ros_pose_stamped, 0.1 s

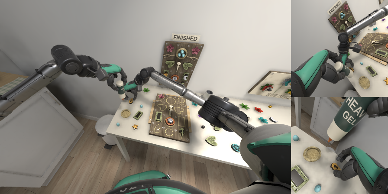R 551 -18 41, -1 0 -100, 42 91 0, 34, tips 15 22 125, 23 71 126, 6 71 125, -10 40 66, -21 39 59. L 484 23 205, 12 -13 -98, -69 70 -18, 28, tips 15 -25 124, 24 -68 125, 6 -68 125, -10 -43 56, -22 -42 51. Base. Head -12 42. Camera 112 -17 498, 68 -15 -72, -21 -98 1
right_pose: {position: {x: 0.5510, y: -0.0180, z: 0.0405}, orientation: {x: -0.216, y: -0.976, z: 0.000, w: 0.006}}
right_gripper: {position: 0.0337}
right_thumb: {thumb_x: 0.0150, thumb_y: 0.0225, thumb_z: 0.1247}
right_index: {index_x: 0.0234, index_y: 0.0708, index_z: 0.1259}
right_middle: {middle_x: 0.0061, middle_y: 0.0715, middle_z: 0.1254}
right_ring: {ring_x: -0.0096, ring_y: 0.0399, ring_z: 0.0657}
right_little: {little_x: -0.0212, little_y: 0.0392, little_z: 0.0592}
left_pose: {position: {x: 0.4841, y: 0.0234, z: 0.2052}, orientation: {x: -0.379, y: 0.921, z: -0.085, w: 0.032}}
left_gripper: {position: 0.0279}
left_thumb: {thumb_x: 0.0154, thumb_y: -0.0253, thumb_z: 0.1241}
left_index: {index_x: 0.0242, index_y: -0.0680, index_z: 0.1251}
left_middle: {middle_x: 0.0064, middle_y: -0.0684, middle_z: 0.1251}
left_ring: {ring_x: -0.0099, ring_y: -0.0429, ring_z: 0.0555}
left_little: {little_x: -0.0217, little_y: -0.0417, little_z: 0.0510}
base: {forward: 0.0000, left: 0.0000, turn_left: 0.000}
head: {pan: -0.210, tilt: 0.736}

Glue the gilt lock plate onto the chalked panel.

right_pose: {position: {x: 0.5517, y: -0.0172, z: 0.0381}, orientation: {x: -0.218, y: -0.976, z: -0.003, w: 0.004}}
right_gripper: {position: 0.0339}
right_thumb: {thumb_x: 0.0151, thumb_y: 0.0222, thumb_z: 0.1247}
right_index: {index_x: 0.0234, index_y: 0.0709, index_z: 0.1259}
right_middle: {middle_x: 0.0059, middle_y: 0.0716, middle_z: 0.1254}
right_ring: {ring_x: -0.0097, ring_y: 0.0399, ring_z: 0.0655}
right_little: {little_x: -0.0209, little_y: 0.0392, little_z: 0.0592}
left_pose: {position: {x: 0.4836, y: 0.0228, z: 0.2057}, orientation: {x: -0.379, y: 0.921, z: -0.084, w: 0.032}}
left_gripper: {position: 0.0129}
left_thumb: {thumb_x: 0.0153, thumb_y: -0.0341, thumb_z: 0.1222}
left_index: {index_x: 0.0231, index_y: -0.0648, index_z: 0.1248}
left_middle: {middle_x: 0.0063, middle_y: -0.0640, middle_z: 0.1237}
left_ring: {ring_x: -0.0100, ring_y: -0.0432, ring_z: 0.0551}
left_little: {little_x: -0.0211, little_y: -0.0408, little_z: 0.0518}
base: {forward: -0.0001, left: -0.0001, turn_left: 0.000}
head: {pan: -0.210, tilt: 0.734}
